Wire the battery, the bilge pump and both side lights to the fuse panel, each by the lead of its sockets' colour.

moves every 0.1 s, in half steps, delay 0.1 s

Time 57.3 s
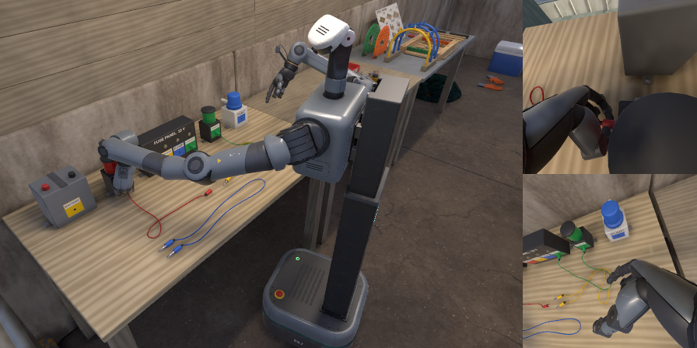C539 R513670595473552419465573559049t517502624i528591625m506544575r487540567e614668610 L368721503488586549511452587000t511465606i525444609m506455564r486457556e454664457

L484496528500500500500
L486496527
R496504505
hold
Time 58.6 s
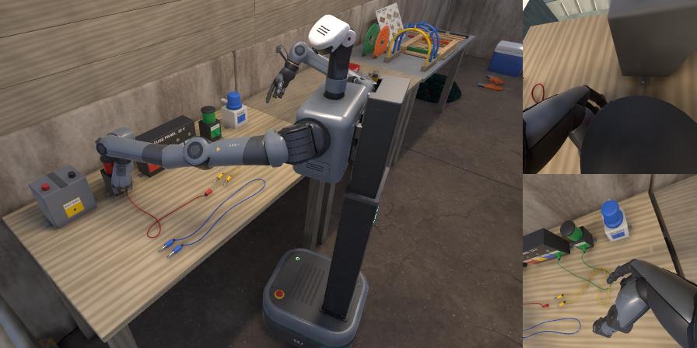C539 R514670594473552419465573559049t517502624i528591625m506544575r487540567e614668610 L365720505488587548506452588000t507461605i525444610m506455564r486457556e453656467

L506500496t512487494i499517488m500501502r500501503
L505500498t509498499i500503495m500500506r500501505
R501498498 L504500499t507507502i501493499m500501510r500502508
R498500499 L501500498t506508502i501491499m500500509
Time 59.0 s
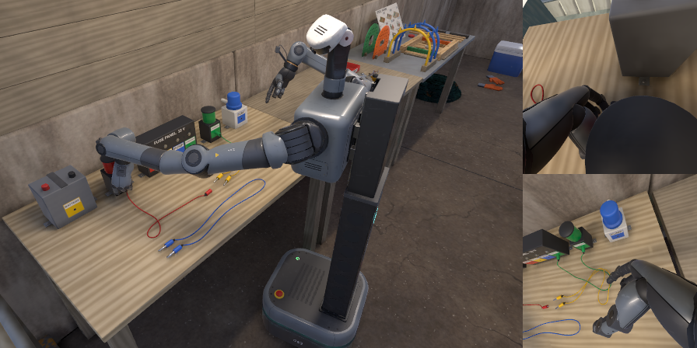C539 R513671595473552419466573559049t517502624i528591625m506544575r487540567e615668609 L366720505488586549508452587000t508463606i525444610m506456566r487458559e453660462

L499500497t507509502i501492500r500501505
R496500501 L496500499t508508502i500496500m500500502r500501503
L496498501t510507501i500499500
Lt511506501i500501500
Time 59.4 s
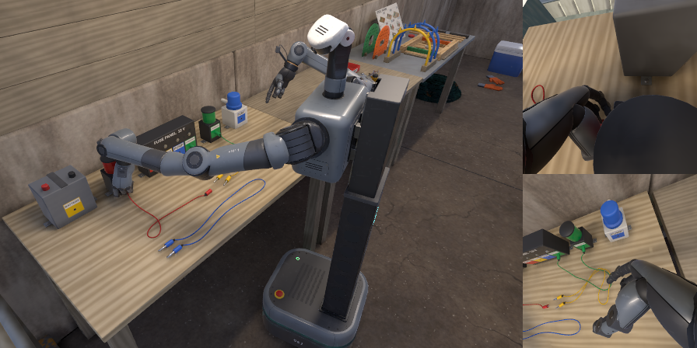C539 R513670595473552419465573559049t517502624i528591625m506544575r487540567e614668610 L367721504488587549508452587008t512470607i526435609m506456575r487459566e453661460

R499502502 L494496506t511505501
R499502502 Lt511505501i500501500
L490494509t511504501
Lt511504501
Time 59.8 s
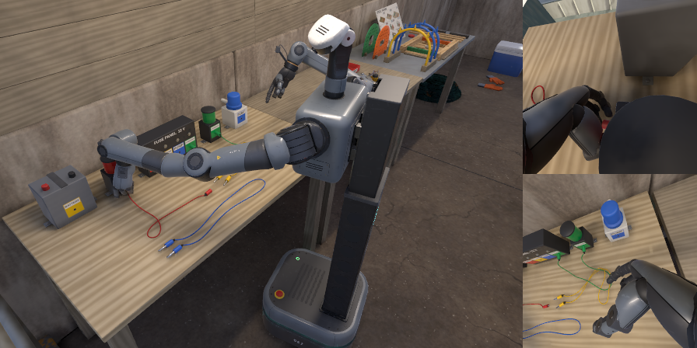C539 R513670595473552419465573559049t517502624i528591625m506544575r487540567e614668610 L367721503488587549509452587010t515472607i526436609m506456575r487460566e454662459

Lt512503501
L492494506
L500492500t513504501
L512490491t512504501
